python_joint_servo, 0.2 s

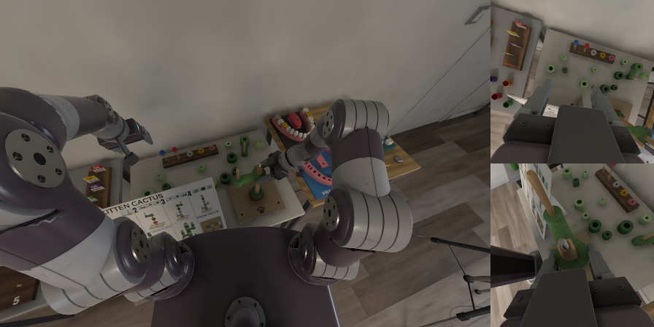R joints 10 9 55 95 -115 -50 27, 377 -88 246, 4 69 -72, 100 -5 1, 56. L joints 20 -3 7 122 -1 29 1, 411 319 436, 40 15 -90, 35 -94 -1, 78. Torso joints 750. Base. Head -4 57. Camera 12 -5 893, 55 -4 -84, -7 -100 0
right.servo_j([0.175, 0.157, 0.962, 1.661, -2.012, -0.868, 0.464])
right.gripper.move(0.056)
left.servo_j([0.352, -0.057, 0.127, 2.122, -0.013, 0.504, 0.012])
left.gripper.move(0.078)
torso.move(0.750)
base.move(0.000, 0.000, 0.000)
head.move(-0.074, 0.990)

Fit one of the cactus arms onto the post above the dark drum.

right.servo_j([0.176, 0.280, 1.032, 1.564, -1.929, -0.826, 0.344])
right.gripper.move(0.046)
left.servo_j([0.351, -0.056, 0.127, 2.121, -0.014, 0.504, 0.014])
